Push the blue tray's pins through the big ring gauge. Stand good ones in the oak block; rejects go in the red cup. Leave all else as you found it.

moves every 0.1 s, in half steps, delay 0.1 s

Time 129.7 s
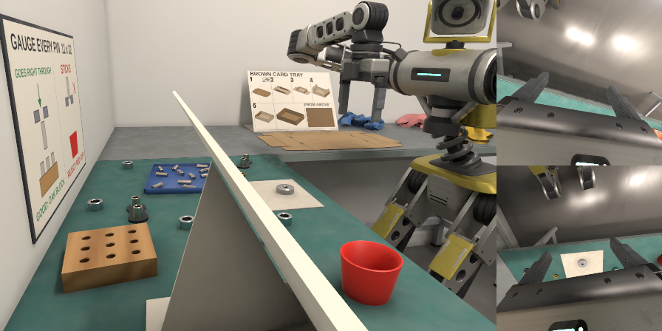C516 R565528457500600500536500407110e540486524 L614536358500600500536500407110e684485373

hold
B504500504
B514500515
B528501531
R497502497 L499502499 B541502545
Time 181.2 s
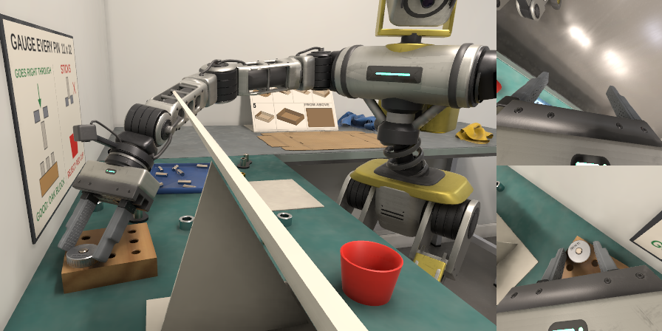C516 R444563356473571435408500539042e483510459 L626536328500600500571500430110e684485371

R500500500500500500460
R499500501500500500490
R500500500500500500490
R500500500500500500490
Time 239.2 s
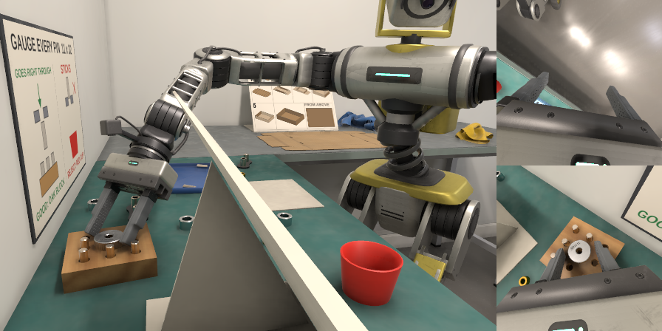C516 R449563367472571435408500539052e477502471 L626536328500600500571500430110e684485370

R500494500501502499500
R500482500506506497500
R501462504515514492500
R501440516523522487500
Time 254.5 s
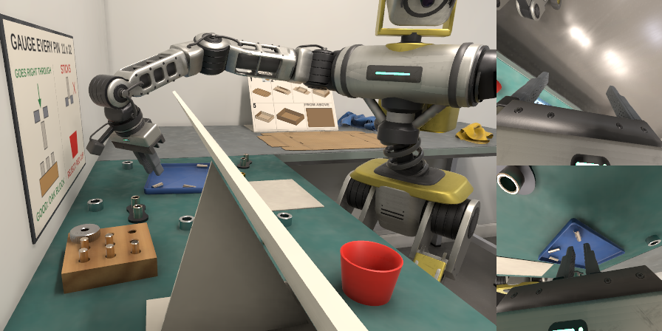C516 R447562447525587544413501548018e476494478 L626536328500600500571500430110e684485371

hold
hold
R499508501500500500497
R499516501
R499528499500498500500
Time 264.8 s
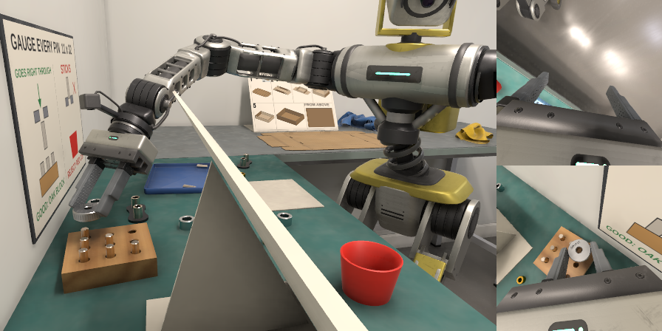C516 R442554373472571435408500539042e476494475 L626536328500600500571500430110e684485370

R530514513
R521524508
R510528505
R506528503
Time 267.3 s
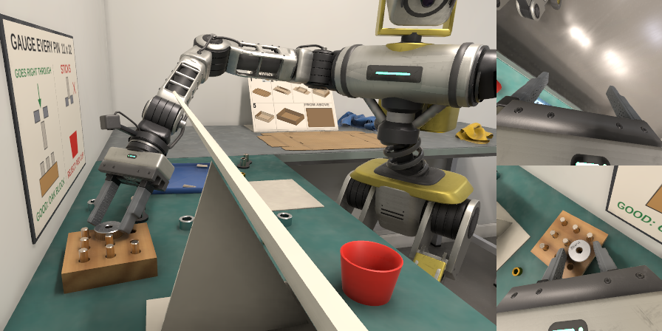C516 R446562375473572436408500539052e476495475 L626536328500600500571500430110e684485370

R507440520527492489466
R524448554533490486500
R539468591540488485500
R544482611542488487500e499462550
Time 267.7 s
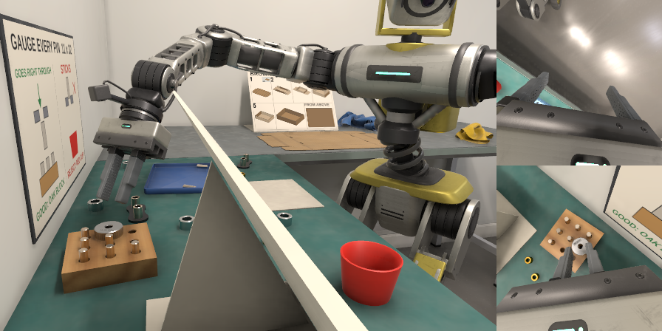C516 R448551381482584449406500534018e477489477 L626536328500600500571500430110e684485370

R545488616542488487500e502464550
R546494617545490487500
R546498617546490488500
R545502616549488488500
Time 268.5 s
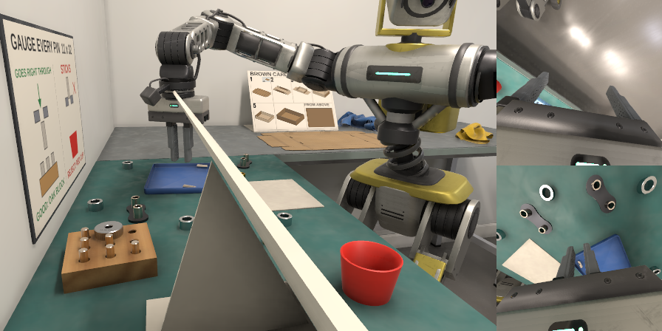C516 R469549432503599516401500516018e477479493 L626536328500600500571500430110e684485370

R540524607554488494500
R530542578540492496500
R517558546526494498500
R509552522
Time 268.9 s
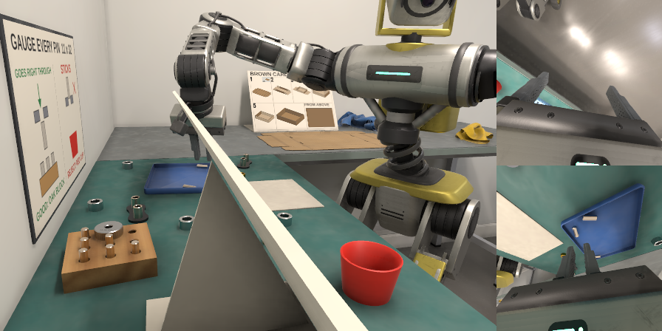C516 R476554450504589545400500508018e476481493 L626536328500600500571500430110e684485370

R504536507
R501516501
hold
hold
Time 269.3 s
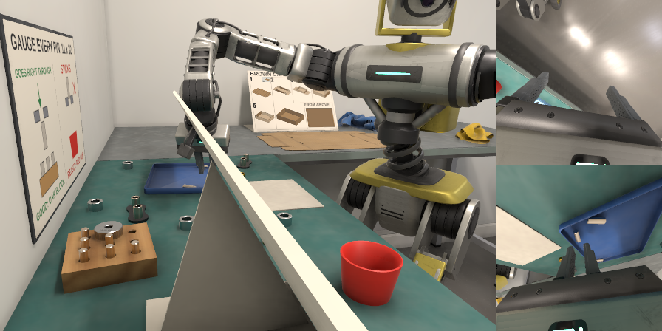C516 R477562453503587550400500507018e476484491 L626536328500600500571500430110e684485370

R499508499500502500497
R499518499e496520498
R500528500e494528497
R500534500500502500500e496524496
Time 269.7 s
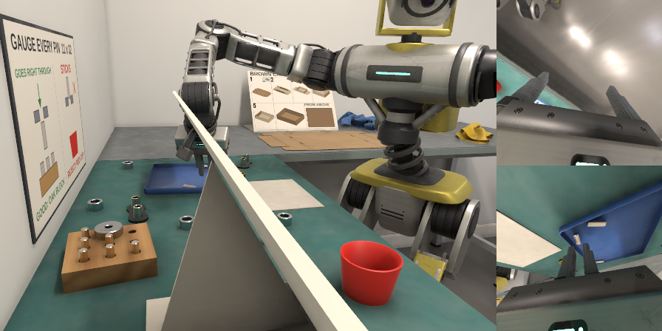C516 R477565453504587550400500508015e475488491 L626536328500600500571500430110e684485370

R499530499e497516494
R500520500
R501510499
hold
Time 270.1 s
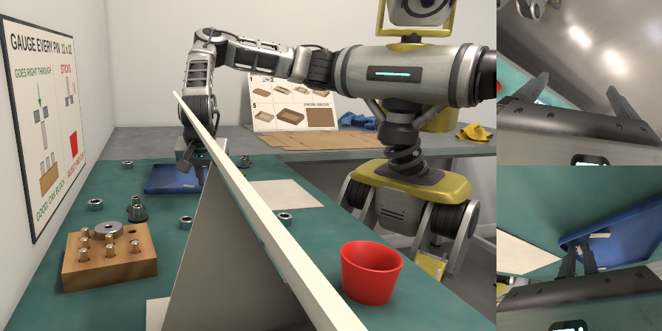C516 R477570453504587550400500509015e475490490 L626536328500600500571500430110e684485370

R500500500
R500500500500500500485
hold
R500500500
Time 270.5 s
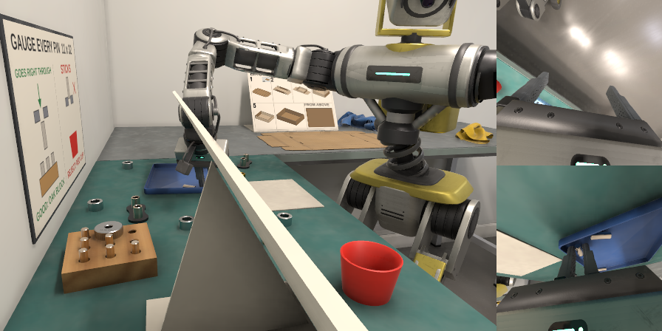C516 R477571453504587550400500508010e475490490 L626536328500600500571500430110e684485370

hold
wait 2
R500486500497502500500
R500470500493502501500
R497442497484502501500
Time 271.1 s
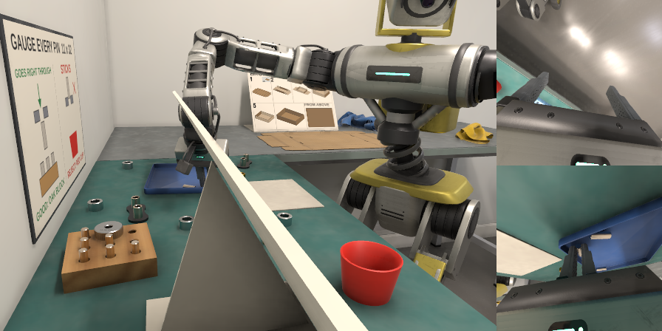C516 R477570453505587549400500509010e475490490 L626536328500600500571500430110e684485370

R495420491477504502500
R485408462463508504500
R472414431453510507500
R461440403449512509500
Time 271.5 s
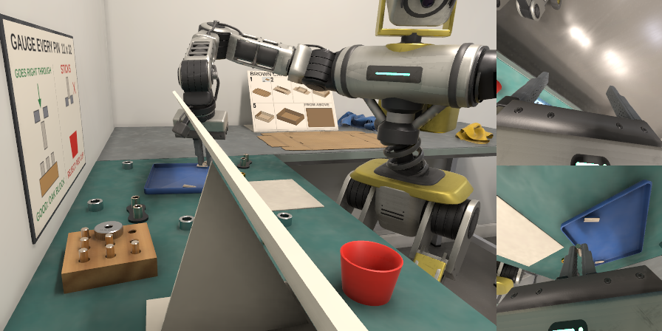C516 R475554449504595532401500512010e476484501 L626536328500600500571500430110e684485370

R454468386447512507500e500494492
R451484380447510510500e498500483
R451490380444510513500e497508484
R452494381441512515500
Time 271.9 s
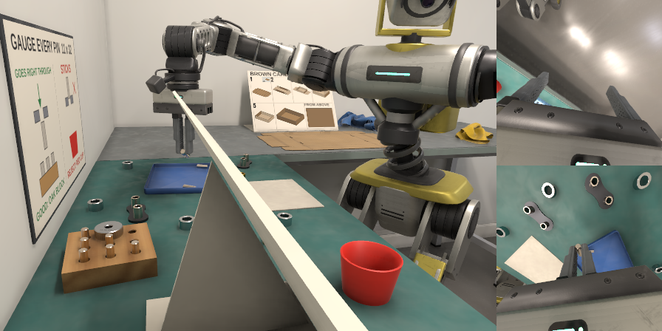C516 R466545426499600494402500521010e476483501 L626536328500600500571500430110e684485370

R452496381440514517500
R452500381437514519500
R452502384435514521500
R457504396439512522500
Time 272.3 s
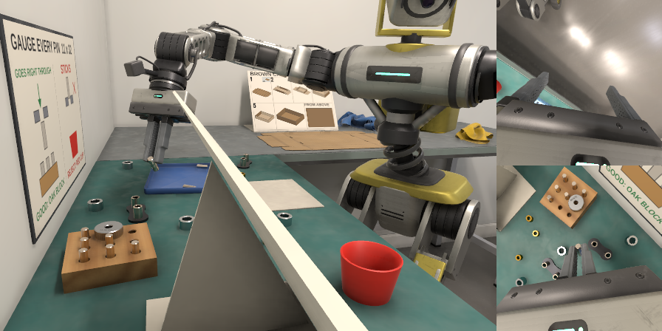C516 R454543398483584448405500531010e475489496 L626536328500600500571500430110e684485370

R462506405444510521500
R473522419454508517500
R483550440465506512500
R490562466478504509500
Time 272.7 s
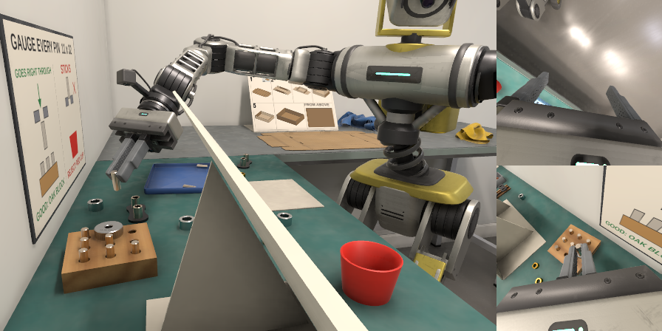C516 R447546379469557424408500538010e474500490 L626536328500600500571500430110e684485370

R496554487
R500532497
R501514499
R501506499500500500500
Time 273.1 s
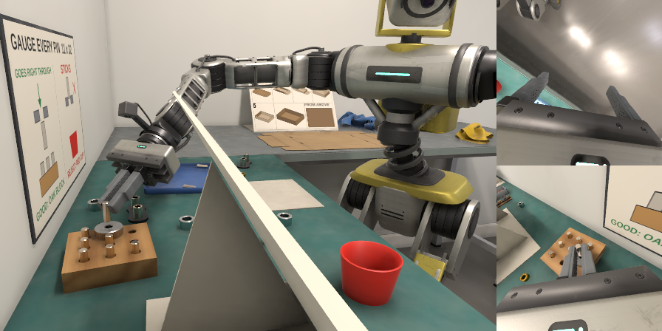C516 R446555376466551421408500539010e474507488 L626536328500600500571500430110e684485370

hold
hold
R501502501
R503504500
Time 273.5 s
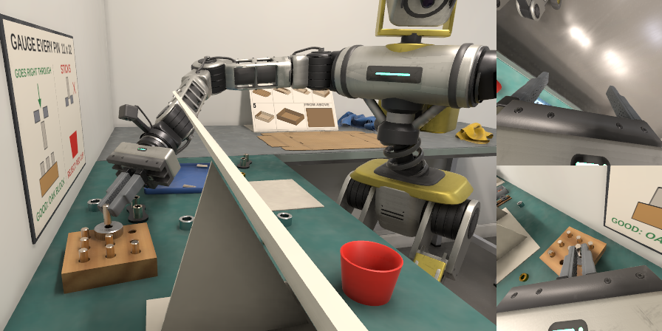C516 R446556376466551421408500539010e474508488 L626536328500600500571500430110e684485370

R501508499
R501510499e500500494
R500510500
R501510501
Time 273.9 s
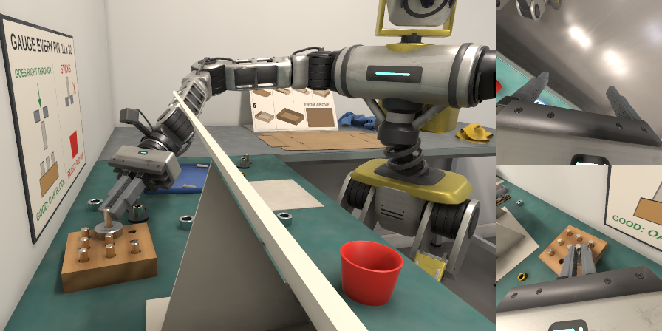C516 R446557376466550421408500539010e474508488 L626536328500600500571500430110e684485370

R501512501
R501512499
R501506499
hold
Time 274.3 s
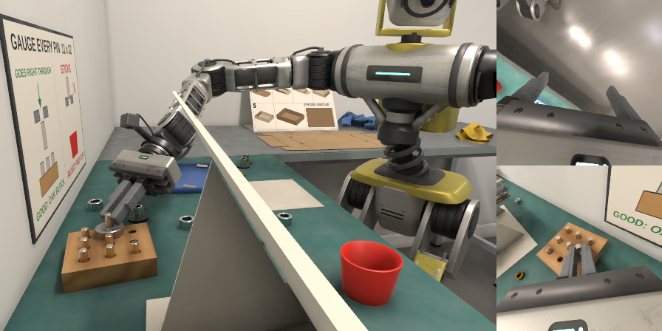C516 R447559376466551421408500539010e474510488 L626536328500600500571500430110e684485370

hold
R500500500
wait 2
R499500501
R497500500500500500540
R497500500500500500540
R500500500500500500538
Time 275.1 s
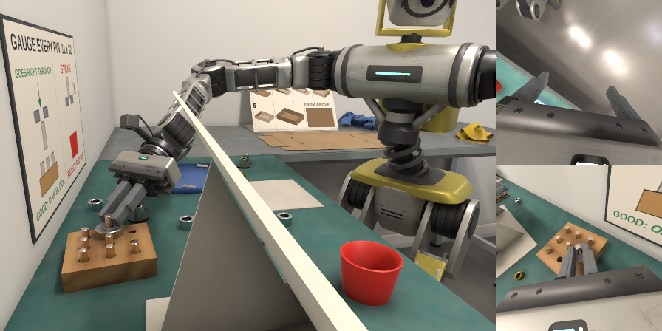C516 R446560376466551421408500539030e474510488 L626536328500600500571500430110e684485370

R500500500
hold
R499504499506500497500
R499508499513500494500
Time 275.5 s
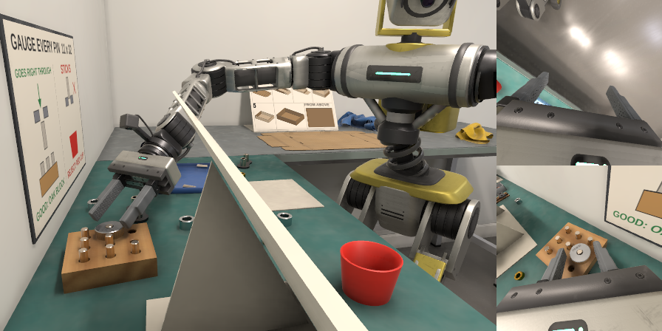C516 R446560376466551421408500539052e474510488 L626536328500600500571500430110e684485370

R500512497523500490500
R500516497530500489500
R497512497526500490500e509452454
R499510499517500492500e509470471
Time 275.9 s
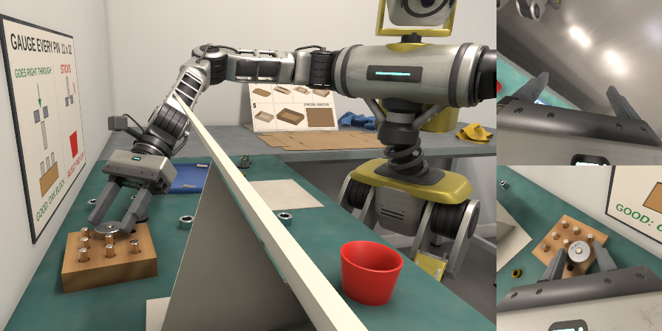C516 R446562375470566431408500539052e475501480 L626536328500600500571500430110e684485370

R500504500509500495500
hold
hold
R500500500500500500460
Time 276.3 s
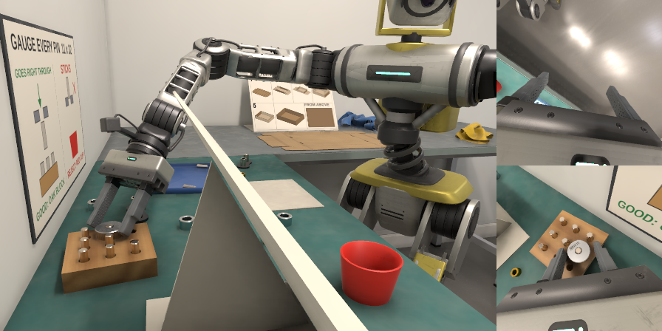C516 R446563375473571435408500539052e476497476 L626536328500600500571500430110e684485370

R500500500500500500460
R500500500500500500460
R500500500500500500490
R500500500500500500490
R500500500500500500490
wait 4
R500486500
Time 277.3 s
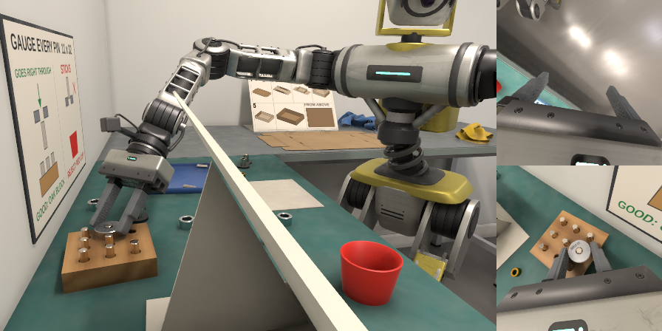C516 R446563375473571435408500539042e476497476 L626536328500600500571500430110e684485370

R500474500
R500464500
R501466501
R504472499
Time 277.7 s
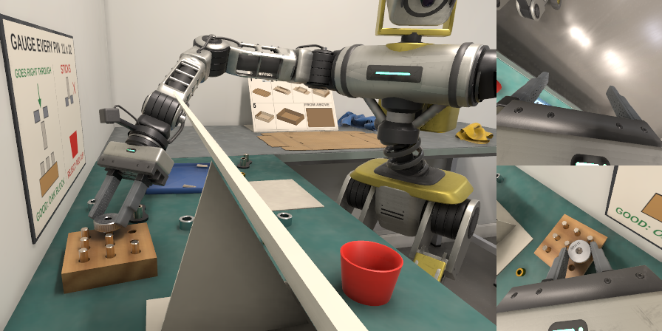C516 R446559375473571435408500539042e476495477 L626536328500600500571500430110e684485370

R509480495
R522490488
R538496482
R545506481
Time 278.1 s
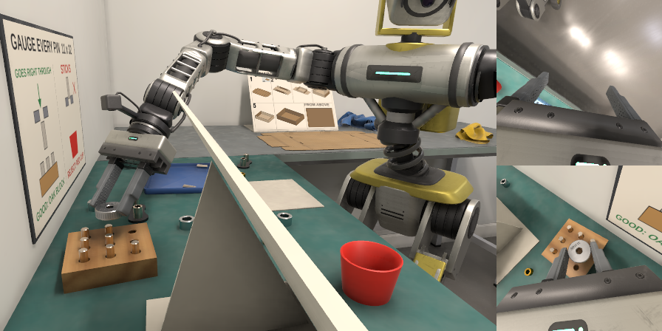C516 R448554374473571435408500539042e476493477 L626536328500600500571500430110e684485370

R541514482e505498479
R527524489e504506483
R514528495e502510487
R507530499
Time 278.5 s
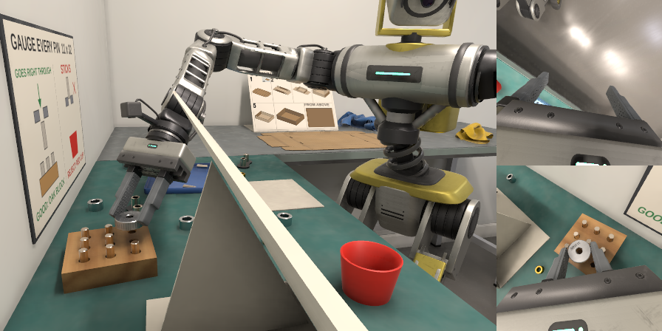C516 R457558370472571435408500539042e477493473 L626536328500600500571500430110e684485370

R501524499
R500516500
R500508500
R500502500
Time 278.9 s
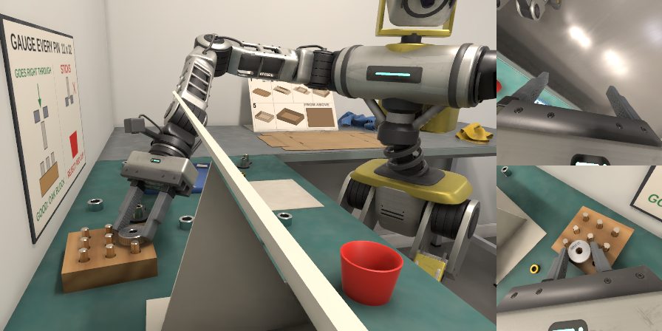C516 R457563370473571435408500539042e477495472 L626536328500600500571500430110e684485370

hold
hold
R499500501500500500514
R499500501500500500510
hold
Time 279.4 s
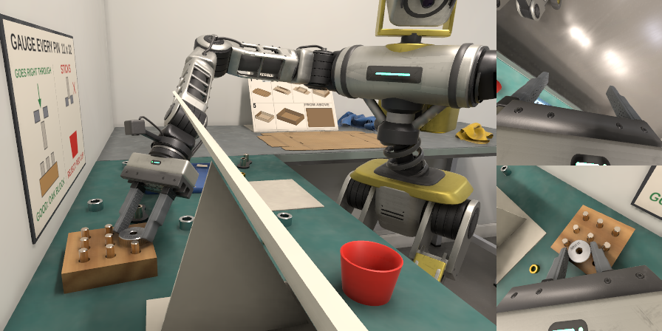C516 R457563370473571435408500539055e477495472 L626536328500600500571500430110e684485370

hold
R500494500503502500500
R503482500507506496500
R503460506515514492500
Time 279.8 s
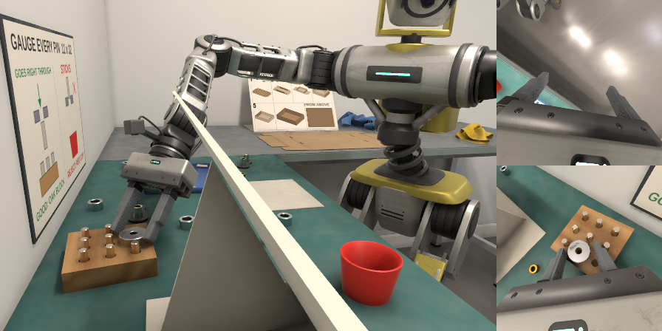C516 R457563370472571436408500540052e477495472 L626536328500600500571500430110e684485370

R502438517526526487500
R509438549535540479466
R516460593537552472500
R518480624536560468500e501456534
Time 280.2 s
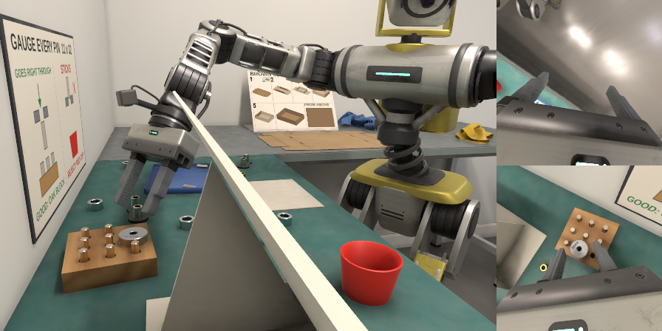C516 R458552375470584454417501556041e479486470 L626536328500600500571500430110e684485370

R517488633534564464500e498466542
R517494633531564456500e492484548
R516500631528566450500
R516506631521568446500
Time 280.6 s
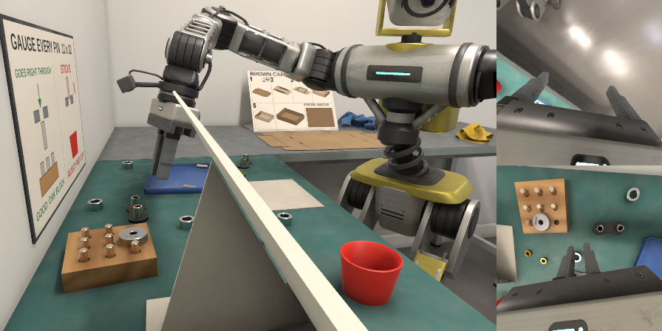C516 R462548405485599491456501590018e478479482 L626536328500600500571500430110e684485370

R514512630516572443500
R513516628509572438500
R512520627499572436500
R509532608494562446500
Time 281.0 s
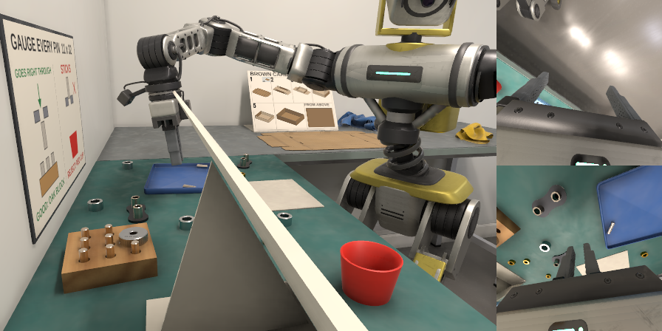C516 R465550432527596497507501600018e476487505 L626536328500600500571500430110e684485371

R506552578495544462500
R503558543496526477500
R502548520
R500528506
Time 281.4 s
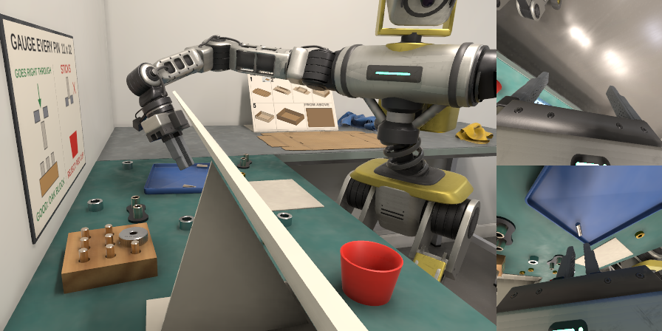C516 R466560447547586482536500593018e477495516 L626536328500600500571500430110e684485371

R499512501
hold
hold
hold
R500516500500502500497
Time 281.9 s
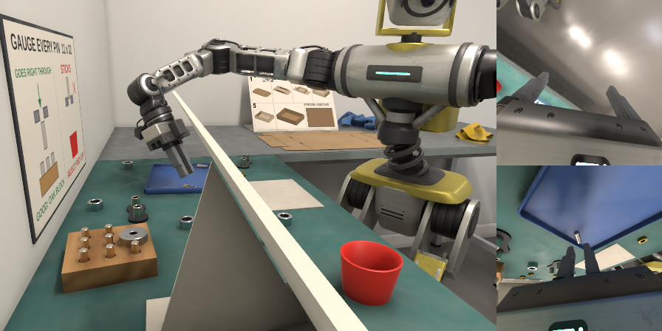C516 R466563447547587482535500594018e477495516 L626536328500600500571500430110e684485370

R500532500
R500538500500502500500
R500530500e496504490
R500518500
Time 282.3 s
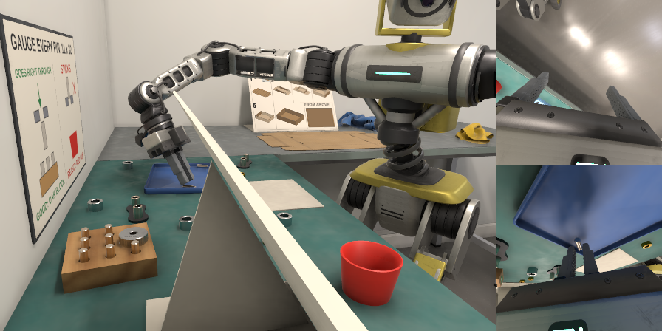C516 R466568447547586482537500593015e477497515 L626536328500600500571500430110e684485370

hold
hold
R499504501503500500486
hold
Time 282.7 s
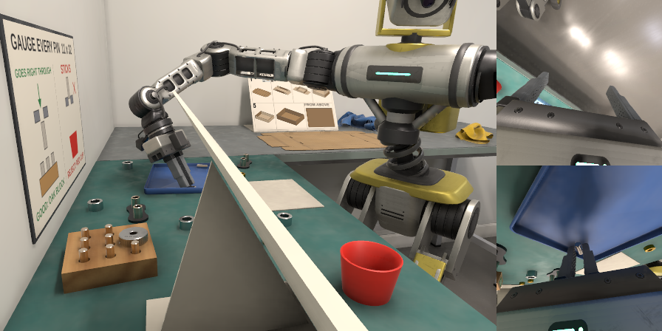C516 R466570447547586481537500593012e477497514 L626536328500600500571500430110e684485370

R500504500500500500500
hold
hold
hold
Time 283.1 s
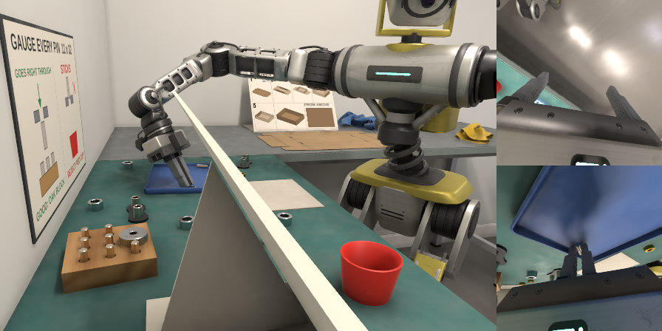C516 R466570447547586481536500593010e477497514 L626536328500600500571500430110e684485370

R500492500503498503500
R500474500504494507500
R502444496504486513500
R501420489505478520500
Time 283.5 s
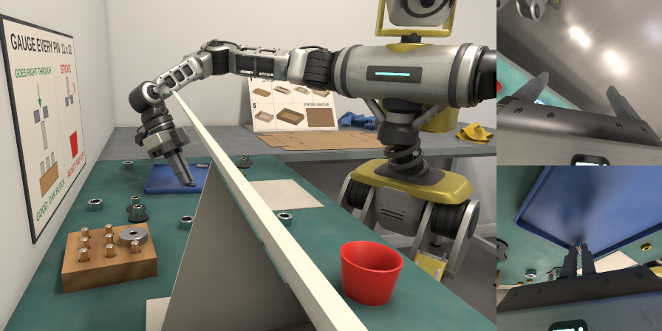C516 R466566447544588485533500594010e477496514 L626536328500600500571500430110e684485370

R495410464508468533500
R490412439509456543500e496438436
R486436407506450551500e498434408
R485464385500446557500e501450397
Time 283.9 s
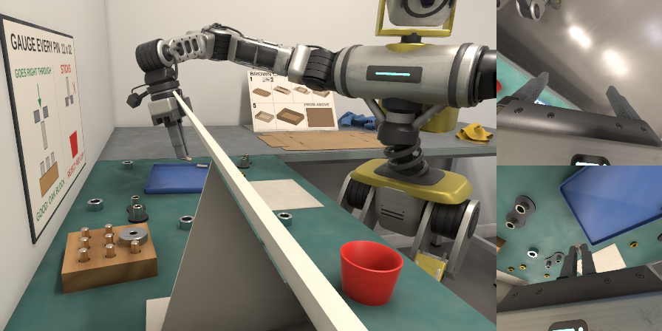C516 R464547435516599499502500600010e477482503 L626536328500600500571500430110e684485370

R484482372493442558500e507464400
R486488368486440559500
R487492369477438561500
R490496375469436561500
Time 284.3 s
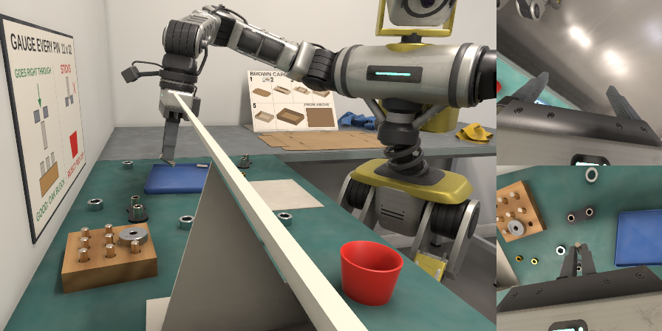C516 R461544407474596488459500591010e479476484 L626536328500600500571500430110e684485370

R489500383462434556500
R489504389455434551500
R487506393449434546500
R491512403447438537500
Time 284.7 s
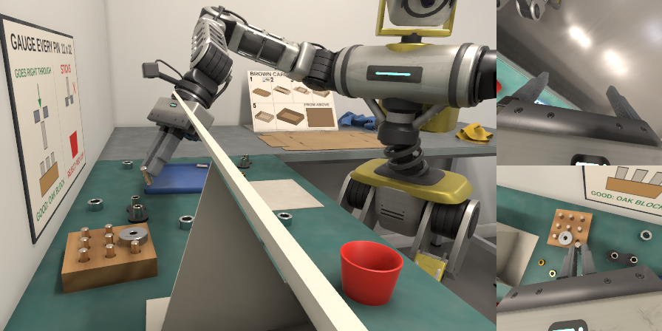C516 R459544385456575450425500566010e478479481 L626536328500600500571500430110e684485370

R494536430458452525500e478598514
R495560462472470514500
R495560486484486506500
R496542498
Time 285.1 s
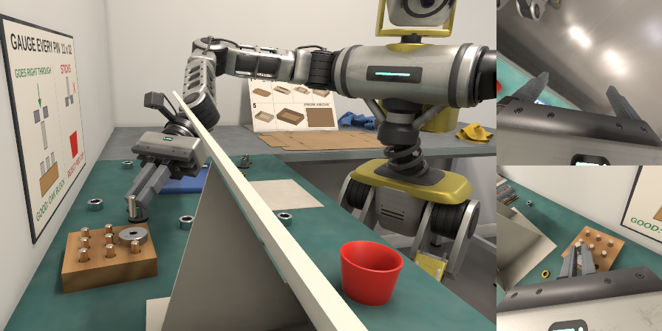C516 R458553371466551421408500539010e474500482 L626536328500600500571500430110e684485370

R496522504
hold
R499502501
hold
hold
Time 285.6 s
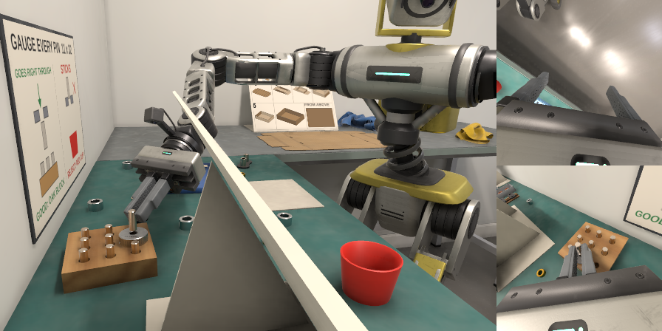C516 R458556372466550420408500539010e474502483 L626536328500600500571500430110e684485370

R499504501
R499506501
R499508501
R499508501
R500510500
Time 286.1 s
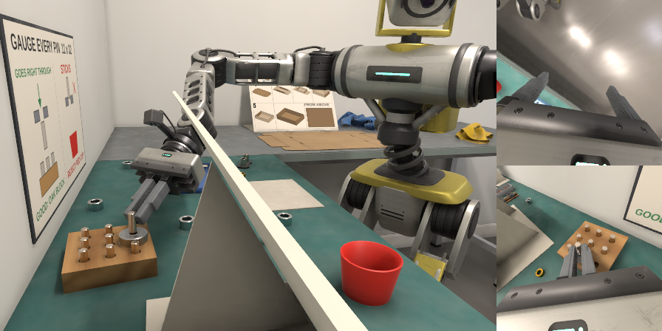C516 R458557372466550420408500539010e474503483 L626536328500600500571500430110e684485370

R500510500
R499512501
R500508500
hold
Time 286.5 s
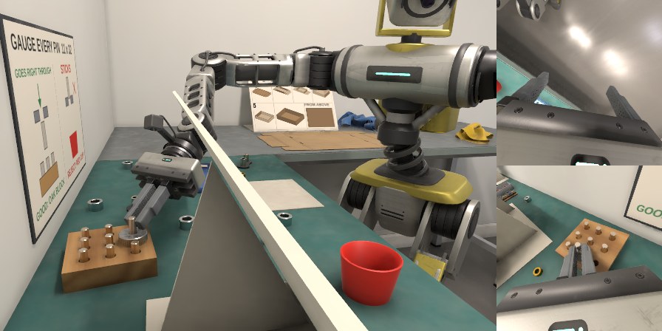C516 R457559372466550420408500539010e474505483 L626536328500600500571500430110e684485370

hold
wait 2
R501500499500500500540
R501500499500500500540
R500500500500500500534
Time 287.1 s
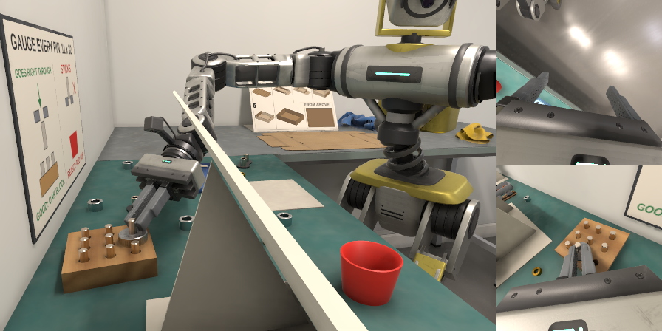C516 R458560372466550420408500539018e474505483 L626536328500600500571500430110e684485370

hold
R500502500503500500500
R500504497506500497500
R499506496513500494500
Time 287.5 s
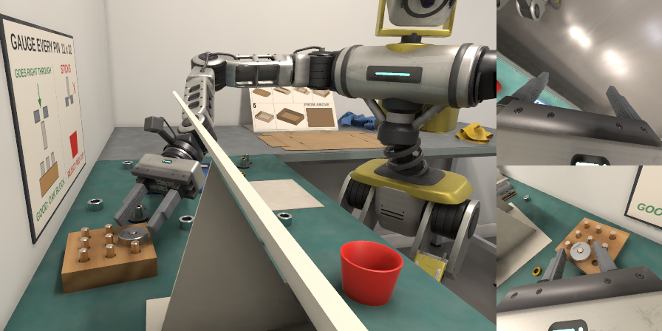C516 R458560372466551421408500539052e474505482 L626536328500600500571500430110e684485370

R499512496523500490500
R497516494530500489500
R496514496526500490500
R497506497517500492500
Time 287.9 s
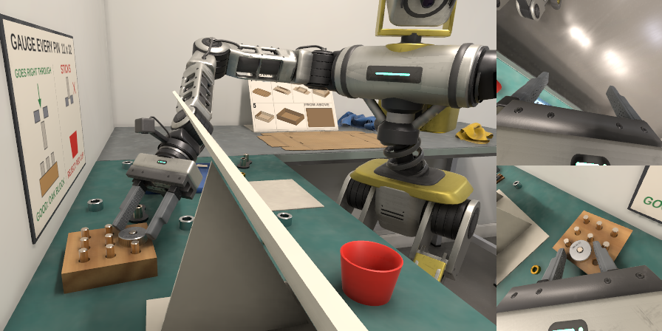C516 R457562371470564429408500539052e477495474 L626536328500600500571500430110e684485370

R500504500509500495500
hold
hold
R500500500501500499460
